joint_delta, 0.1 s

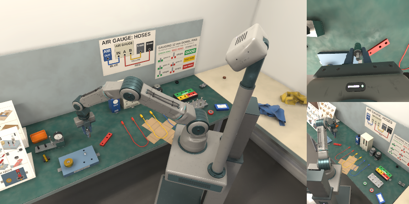R joints -13 55 -16 73 16 55 37, 690 39 901, -1 -1 -100, -68 -73 1, 25. Torso joints 560. Base. Camera 102 859 1908, 17 -76 -63, -97 -24 3

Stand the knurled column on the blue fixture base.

R519490552500445501313492
